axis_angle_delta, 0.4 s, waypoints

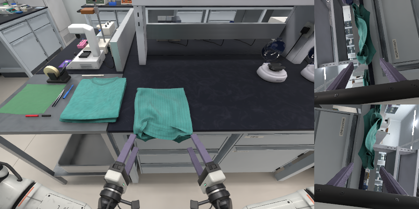R 439 -147 852, 97 25 -4, 4 0 100, 89. L 439 97 853, 96 -26 -3, -4 -1 -100, 89. Base. Head 0 45. Camera 152 0 1374, 71 0 -70, 0 -100 0

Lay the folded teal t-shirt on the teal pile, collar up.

right position: 5.4 1.8 0.2; rotation: 0.72 0.06 0.69 0.1
left position: 5.2 -1.8 0.2
base: 0.0 0.0 0.0
